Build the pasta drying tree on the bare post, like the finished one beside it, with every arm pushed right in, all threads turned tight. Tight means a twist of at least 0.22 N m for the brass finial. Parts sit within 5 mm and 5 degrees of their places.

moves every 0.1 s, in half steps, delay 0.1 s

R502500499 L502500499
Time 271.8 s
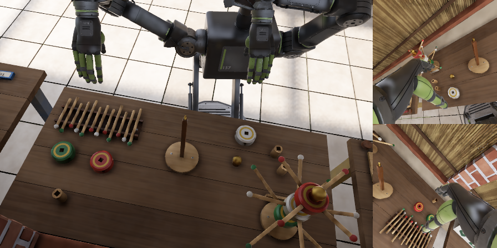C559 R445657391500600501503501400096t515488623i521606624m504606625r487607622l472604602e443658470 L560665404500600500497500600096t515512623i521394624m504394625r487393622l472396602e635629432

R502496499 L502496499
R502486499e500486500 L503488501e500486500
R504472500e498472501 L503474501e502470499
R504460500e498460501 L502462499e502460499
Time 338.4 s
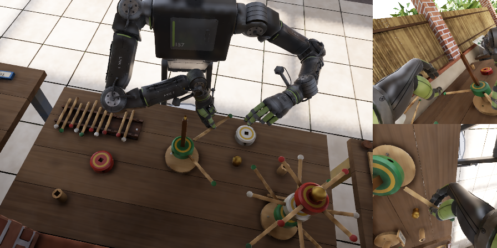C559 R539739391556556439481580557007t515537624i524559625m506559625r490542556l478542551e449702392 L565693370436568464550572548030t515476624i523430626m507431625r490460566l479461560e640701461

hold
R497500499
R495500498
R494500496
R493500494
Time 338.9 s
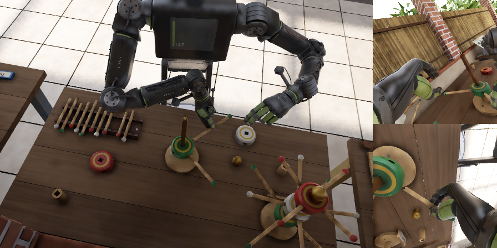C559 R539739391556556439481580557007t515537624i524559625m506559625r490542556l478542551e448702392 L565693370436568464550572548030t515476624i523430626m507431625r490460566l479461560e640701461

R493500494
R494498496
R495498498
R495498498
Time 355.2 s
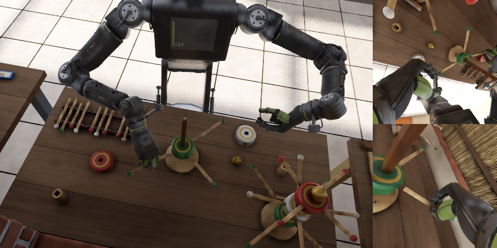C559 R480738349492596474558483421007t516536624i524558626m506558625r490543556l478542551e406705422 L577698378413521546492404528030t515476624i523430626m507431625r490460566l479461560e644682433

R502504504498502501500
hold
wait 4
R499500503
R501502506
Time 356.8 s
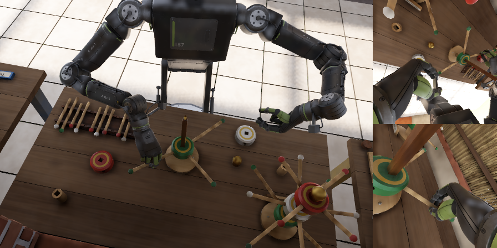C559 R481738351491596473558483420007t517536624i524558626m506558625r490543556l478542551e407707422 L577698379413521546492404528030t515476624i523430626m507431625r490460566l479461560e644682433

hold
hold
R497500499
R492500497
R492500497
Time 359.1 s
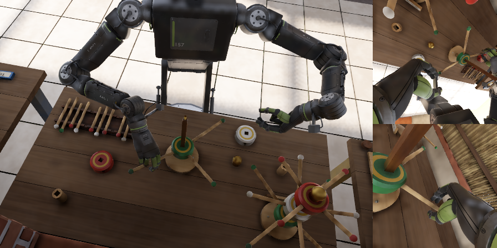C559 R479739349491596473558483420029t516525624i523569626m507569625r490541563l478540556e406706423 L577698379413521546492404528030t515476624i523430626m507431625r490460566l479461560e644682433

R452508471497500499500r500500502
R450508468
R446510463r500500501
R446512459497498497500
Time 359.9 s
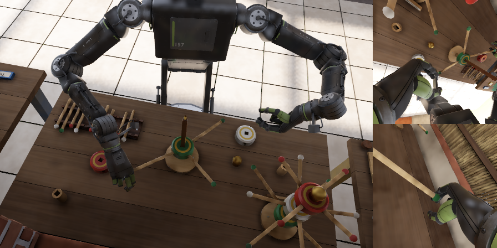C559 R458746331494595469558478421030t516525624i523569626m507570625r490540566l479539559e400700425 L577698379413521545492404528030t515476624i523430626m507431625r490460566l479461560e644682434

R496548462
R502542471497500499500
R505528482497500499500
R505516491
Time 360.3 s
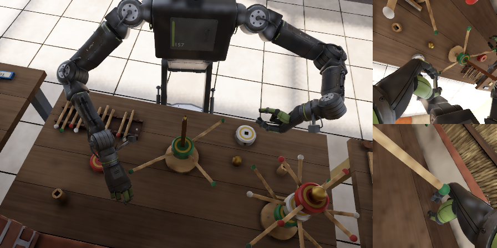C559 R457756323496594467558475422030t516525624i523569626m507570625r490540566l479539559e405704422 L577698378413521545492404528030t515476624i523430626m507431625r490460566l479461560e644682434

R502508499
hold
hold
hold
hold
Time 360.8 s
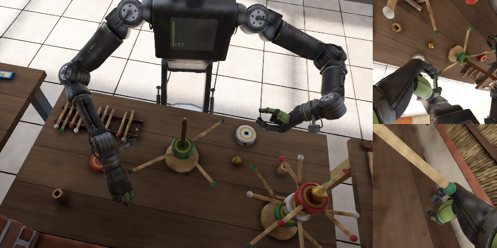C559 R457757323496594466558475423030t516525624i523569626m507570625r490540566l479539559e406705421 L577698378413521546492404528030t515476624i523430626m507431625r490460566l479461560e644682433

R503498503
R507498506
R513500509
R516500510
R518500511
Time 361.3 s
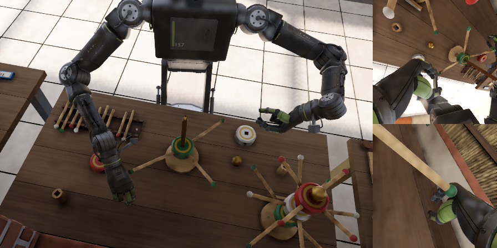C559 R459757324496594466558475423030t516525624i523569626m507570625r490540566l479539559e407706421 L577698378413521546492404528030t515476624i523430626m507431625r490460566l479461560e644682433

R518502511
R518504511
R524504513
R526504514
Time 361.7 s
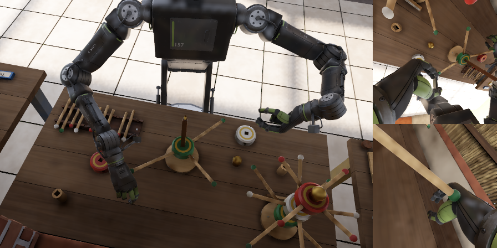C559 R462757325497594467558475422030t516525624i523569626m507570625r490540566l479539559e407707422 L576698378413521546492404528030t515476624i523430626m507431625r490460566l479461560e643682433

R526504514
R525504515
R525504515t499499500
R522504514
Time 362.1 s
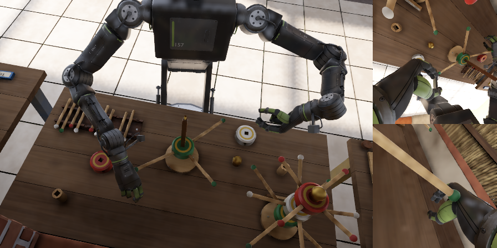C559 R466758327498595468558475423030t516525624i523569626m507570625r490540566l479539559e408709422 L576698378413521546492404528030t515476624i523430626m507431625r490460566l479461560e643682433

R518504510
R512502508
hold
hold
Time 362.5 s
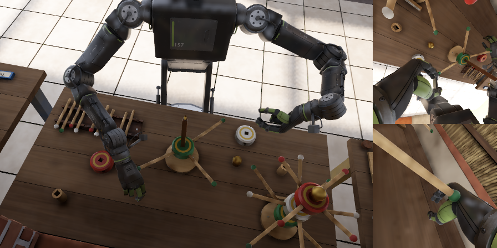C559 R467758328498595468558475422030t515524624i523569626m507570625r490540566l479539559e409709422 L576698378413521546492404528030t515476624i523430626m507431625r490460566l479461560e643682433

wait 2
R509502505
R503500503
R495494498
R484484494
R474464496
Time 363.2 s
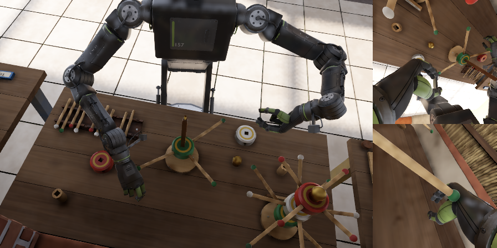C559 R467758328498595468558475423030t515524624i523569626m507570625r490540566l479539559e409709422 L577698378413521545492404528030t515476624i523430626m507431625r490460566l479461560e644682434

R466446507499498503500t500505500i500493499m500495500
R456442524501494502500
R443448544503490503500i500494500m500495500
R427464562509484505500t500504500m500495500
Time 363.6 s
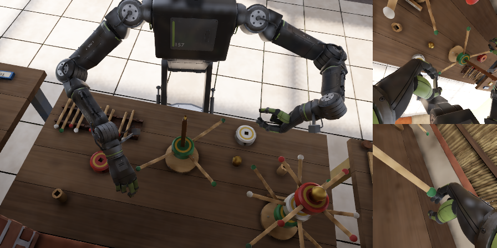C559 R460748330497594467560475424023t515527624i523564625m507566626r490540566l479539559e402702424 L577698378413521545492404528030t515476624i523430626m507431625r490460566l479461560e644682434

R415478574511478506500t500501500i501500500m500499500
R411484580511478506500t501506499i500497499m500497499r500500499l500500499
R412484586511478506500t500501500i500498500r499500500l500500501
R415486594514476507500t500505499i499496499m499496499r500500499l500500499
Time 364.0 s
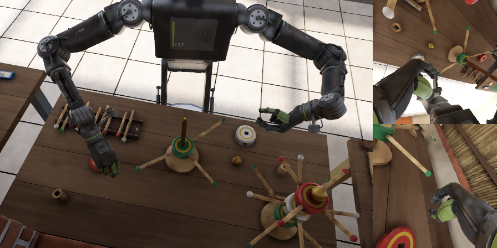C559 R442741345497596473571483432016t515531624i524562625m507563625r490540566l479539559e389686437 L577698378413521546492404528030t515476624i523430626m507431625r490460566l479461560e644682433

R419490596514476507500t500498500i500501500m500501500r500500501l500500501
R423494597513476505500t500500501m500501500
R425500600510476502500m500502501
R427506601509476500500
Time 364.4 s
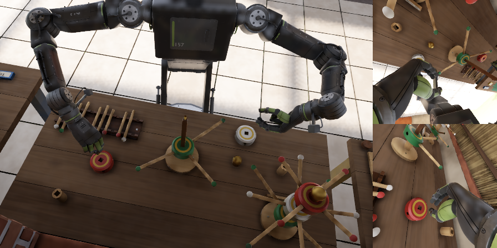C559 R425739366496598482583493444014t515532624i523561625m506561625r490540566l478539560e382669453 L577698379413521546492404528030t515476624i523430626m507431625r490460566l479461560e644682433

R427514601510476498500
R425522600508476494500
R425528600508474490500
R427534595508474488500
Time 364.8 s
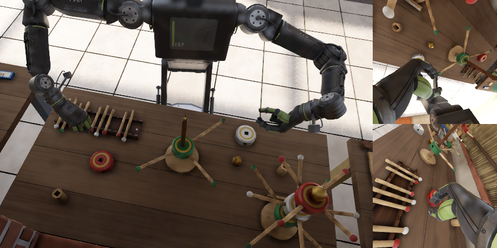C559 R409741389501599488591494460014t515533625i524561625m506562625r490540566l478539560e382654464 L577698379413521546492404528030t515476624i523430626m507431625r490460566l479461560e644682434

R431540589508476488500
R437538579508478488500
R448534563506482489500
R466524542505488491500
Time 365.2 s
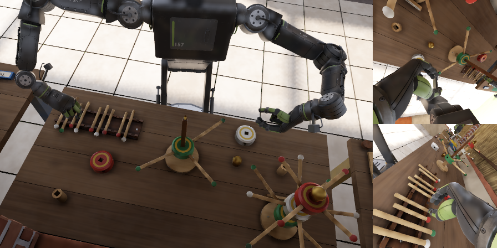C559 R395749409513599494596486476014t515533625i524561625m506562625r490540566l478539560e382654465 L576698379413521545492404528030t515476624i523430626m507431625r490460566l479461560e644682434

R484514523505492496500
R493508510
hold
hold
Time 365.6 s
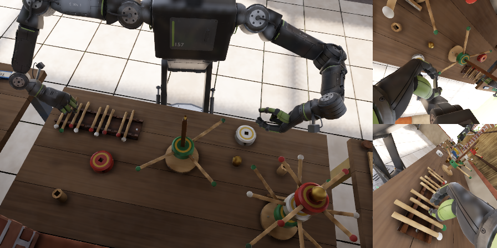C559 R390752415518598497597482482014t515533625i524561625m506562625r490540566l478539560e382658463 L576698379413521545492404528030t515476624i523430626m507431625r490460566l479461560e644682434

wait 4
R502500499
hold
R502500499
hold
hold
R495502502
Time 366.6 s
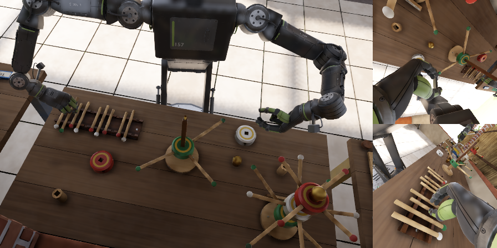C559 R390752415517598497597483482014t515533625i524561625m506562625r490540566l478539560e382658463 L576698379413521546492404528030t515476624i523430626m507431625r490460566l479461560e644682433

R488506503
R480514505
R476520504
R479524503
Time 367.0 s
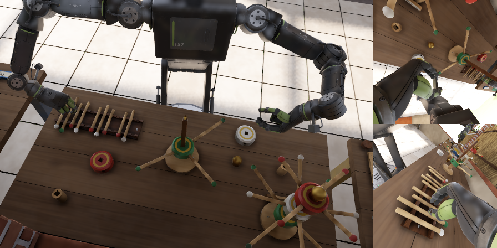C559 R387754416517598497597482482014t515533625i524561625m506562625r490540566l478539560e382659462 L576698379413521545492404528030t515476624i523430626m507431625r490460566l479461560e644682433

R490526502
R496528502
R501526502
R501518502
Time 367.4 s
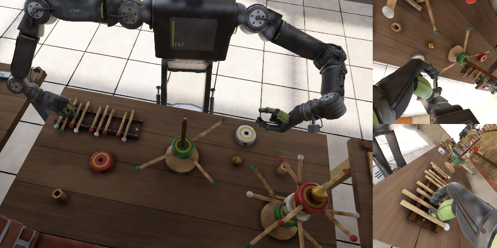C559 R385760416518598497597482482014t515533625i524561625m506562625r490540566l478539560e382664460 L576698379413521545492404528030t515476624i523430626m507431625r490460566l479461560e644682433

R502510499
R500506500
Rt500498500
hold
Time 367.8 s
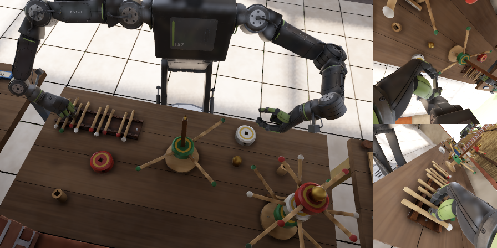C559 R385762416517598497597483482012t515534625i524561625m506562625r490540566l478539560e382666459 L577698379413521545492404528030t515476624i523430626m507431625r490460566l479461560e644682433

Rt500505500i500496500m500495500
Rt500504500
Rt499500500i500496500m500495500
Rt500504499i500499500m500498499r500500499
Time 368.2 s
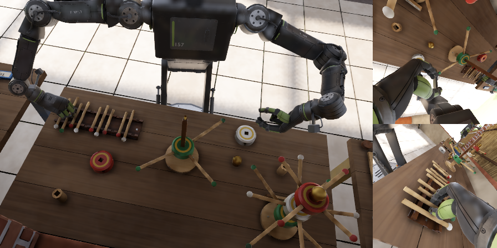C559 R385762416517598497597483482009t515535625i524559626m506559626r490540566l478539560e382666459 L576698379413521545492404528030t515476624i523430626m507431625r490460566l479461560e644682433

Rt501509497i499497499m500497498r500500498l501501498
Rt501515495i499496498m500495497r500500497
Ri499495498r500500497l501500497
R502500499i499494498m499493497r500500497l501500497
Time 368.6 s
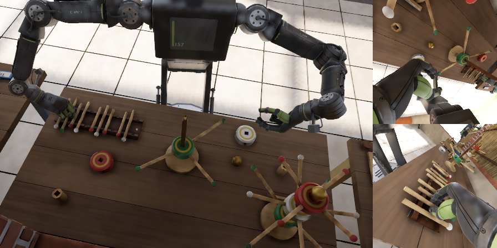C559 R385762416517598497597483482007t515537624i524559625m506559626r490540564l479540558e382666459 L576698379413521546492404528030t515476624i523430626m507431625r490460566l479461560e644682433

Ri499493498r500500497
Rr500500497l500500498
Rm500493497r500500497l500500498
hold
R500494500t502513496r500501497l500501498
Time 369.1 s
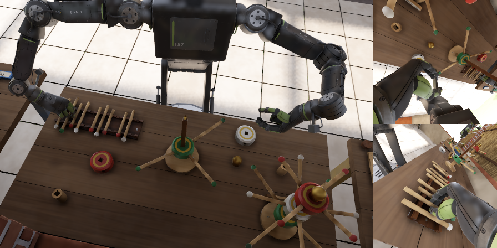C559 R385762416517598497597483482007t515537624i524559625m506559625r490540560l479539555e382666459 L576698379413521546492404528030t515476624i523430626m507431625r490460566l479461560e644682433

R500484500
R502468499501502502500
R503456497503504503500r500501499l500501498
R505446487511510506500
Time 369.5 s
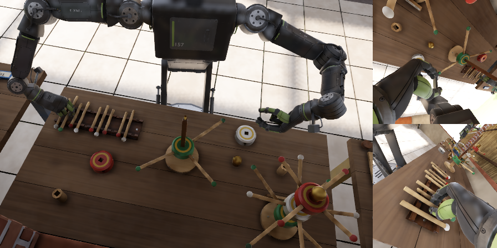C559 R385758416517599497597483482007t515537624i524559625m506559625r490541558l479540553e382663460 L576698379413521546492404528030t515476624i523430626m507431625r490460566l479461560e644682433

R511444475519520509500
R516450467528528514500r499501499
R520456462534536517500
R525462462537540518500
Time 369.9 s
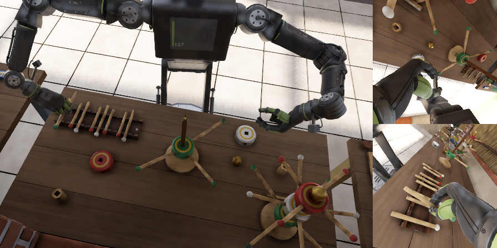C559 R386747411510599510594493467007t515537624i524559625m506559625r490542557l478541551e382656464 L576698379413521546492404528030t515476624i523430626m507431625r490460566l479461560e644682433

R531468466539542518500
R535476475539542518500
R539482480537544518500
R546488486537544518500
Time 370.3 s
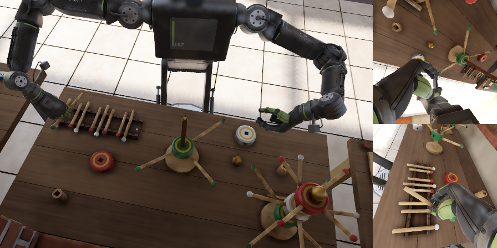C559 R392740405503593536579519442007t515537624i524559625m506559625r490542556l478541551e382655463 L576698379413521546492404528030t515476624i523430626m507431625r490460566l479461560e644682433

R553492491537546518500
R560498497537548518500
R564504501536548517500
R573508506536548517500
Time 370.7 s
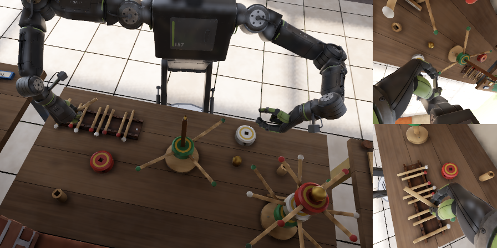C559 R404737403507581559552547429007t515537624i524559625m506559625r490542556l478541551e382659460 L576698379413521546492404528030t515476624i523430626m507431625r490460566l479461560e644682433

R581510509534548517500
R588510510534550517500
R594510512534550517500e505544467
R601510513534550517500e509546461
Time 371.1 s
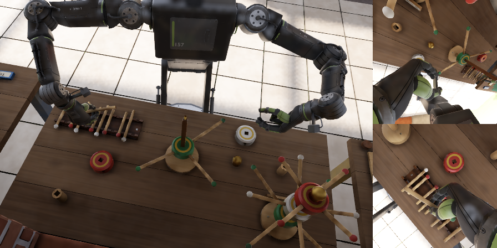C559 R422739406522565573518571432007t515537624i524559625m506559625r490542556l478541551e382668455 L576698379413521546492404528030t515476624i523430626m507431625r490460566l479461560e644682433

R606508511532550516500e514558458
R612506510532552516500e520562451
R615500507532552516500
R617494502531550515500
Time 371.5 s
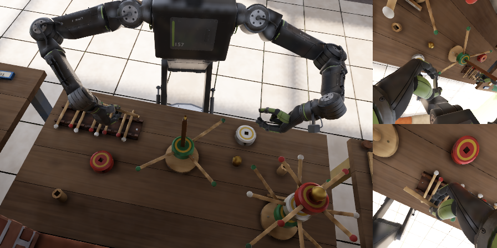C559 R446740408543550575485586451007t515537624i524559625m506559625r490542556l478541551e385680445 L577698379413521546492404528030t515476624i523430626m507431625r490460566l479461560e644682434

R619490496530548513500
R612488491527546512500
R602488487525540511500
R580496479519530507500
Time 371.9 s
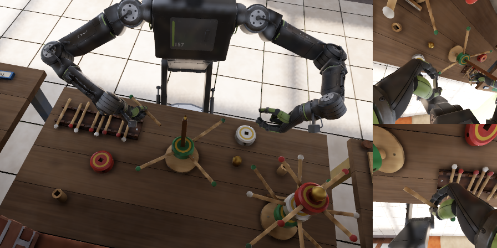C559 R473738406564540566463591480007t515537624i524559625m506559625r490542556l478541551e394693431 L577698379413521546492404528030t515476624i523430626m507431625r490460566l479461560e644682433

R558506473512518503500
R535510475505508502500
R520510482
R510508489500502500500
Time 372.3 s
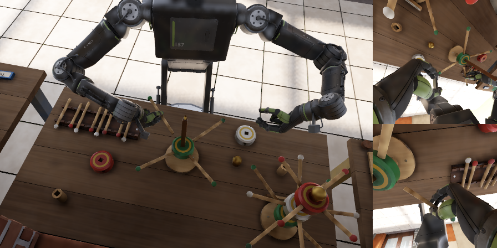C559 R487738401572537560458591495007t515537624i524559625m506559625r490542556l478541551e403700421 L577698378413521546492404528030t515476624i523430626m507431625r490460566l479461560e644682433

R502504495
R499500498
hold
hold
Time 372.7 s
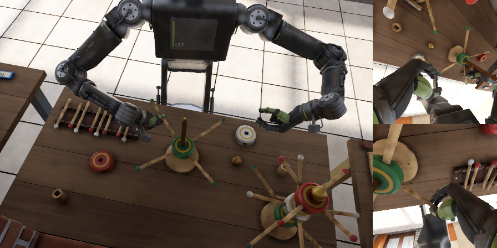C559 R488739399572536559458591496007t515537624i524559625m506559625r490542556l478541551e405701420 L577698379413521546492404528030t515476624i523430626m507431625r490460566l479461560e644682433

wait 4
R497502503
hold
hold
hold
R502500499
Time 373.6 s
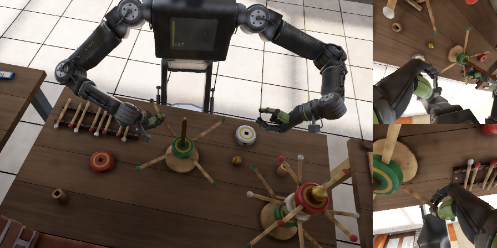C559 R488739399572537559458591495007t515537624i524559625m506559625r490542556l478541551e404701420 L577698379413521546492404528030t515476624i523430626m507431625r490460566l479461560e644682434

R503500497
R505500496
R506500495
R506500495
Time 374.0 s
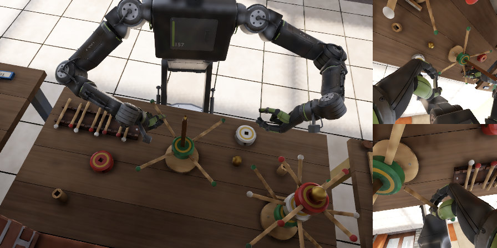C559 R489739398572537559458591495007t515537624i524559625m506559625r490542556l478541551e405702419 L577698379413521546492404528030t515476624i523430626m507431625r490460566l479461560e644682434

R505500496
R503498497
R501498497
R501498497
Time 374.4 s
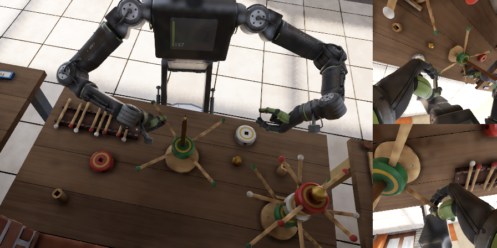C559 R490739397572537559458591495007t515537624i524559625m506559625r490542556l478541551e406702418 L577698379413521546492404528030t515476624i523430626m507431625r490460566l479461560e644682433

R503498497
hold
R502500499
hold
R500500500
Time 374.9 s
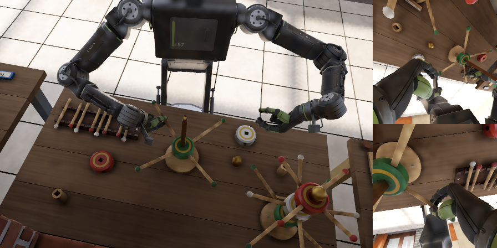C559 R490738396572537559458591496007t515537624i524559625m506559625r490542556l478541551e407702417 L577698379413521546492404528030t515476624i523430626m507431625r490460566l479461560e644682433

R497500503
R494500507
hold
hold
hold
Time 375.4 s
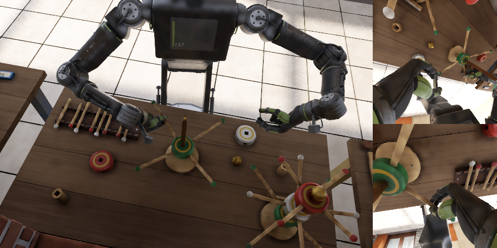C559 R490738397572537559458591495007t516537624i524559625m506559625r490542556l478541551e406702418 L577699378413521546492404528030t515476624i523430626m507431625r490460566l479461560e644682434

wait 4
R499502503t500506498i499496499m500497499
R501502502t499500500i500499500m500499500
Rt500498500i500502500m500502500
Rt500496500i500504500m500504500
Rt500495500i500506500m500506500r500499502l500499501
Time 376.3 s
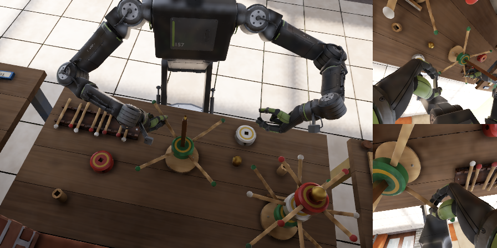C559 R490739397572537559458591495011t516534625i524560626m506560626r490542556l478541551e407702418 L577698379413521546492404528030t515476624i523430626m507431625r490460566l479461560e644682433

Rt500495500i500503500m500504500r501497503l501497503
Rt500497500m500501500r500499506l501498505
Rt500495500i500503500m500504500r500500504
R495500509t500495500i500505500m500505500r500500503
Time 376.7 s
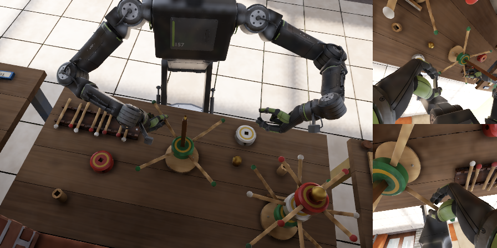C559 R490739397572537559458591495020t515529625i524564626m506564626r490540561l479539555e406702418 L577698379413521546492404528030t515476624i523430626m507431625r490460566l479461560e644682433

R492498521501500497500r500500502l500500502
R487498539502502495500r500500502
R481496555506502493500r500500502l500500502
R478496563507502490500r500500502
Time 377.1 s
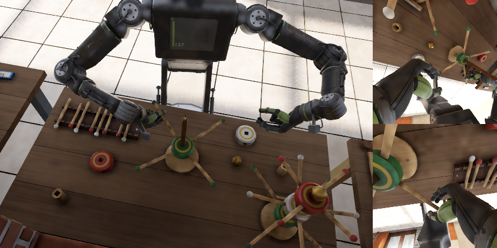C559 R488738403573534559460592497029t515525625i524569626m506569626r490540564l478539557e403701421 L577698378413521546492404528030t515476624i523430626m507431625r490460566l479461560e644682434

R477496565509502487500r500500502l501500502
R479494569516506477500
R485490568524508465500l500500501
R494488564529510458500
